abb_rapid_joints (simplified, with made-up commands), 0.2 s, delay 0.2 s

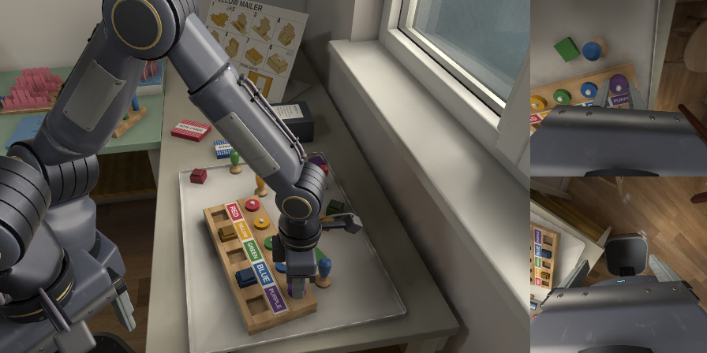R joints -58 35 -19 92 -5 68 43, 373 56 251, 0 0 -100, 0 -100 0, 110. L joints 8 33 -26 101 -6 38 16, 423 402 61, 0 0 -100, 65 -76 0, 32. Torso joints 484. Base. Camera 680 20 688, -50 59 -63, 77 64 -2
T_ROB_R: MoveAbsJ [-58.3,34.7,-19.2,92.3,-4.5,68.0,43.2], v10, fine, tool0;
T_ROB_R: g_MoveTo 110.0;
T_ROB_L: MoveAbsJ [8.1,33.5,-25.5,101.3,-5.9,38.1,16.1], v10, fine, tool0;
T_ROB_L: g_MoveTo 31.5;
Set_torso [483.7];
Set_base [0.0,0.0,0.0];

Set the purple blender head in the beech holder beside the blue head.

T_ROB_L: MoveAbsJ [9.1,35.0,-25.1,101.3,-5.5,36.4,15.8], v30, fine, tool0;
T_ROB_L: g_MoveTo 24.9;
Set_base [0.1,0.0,0.0];
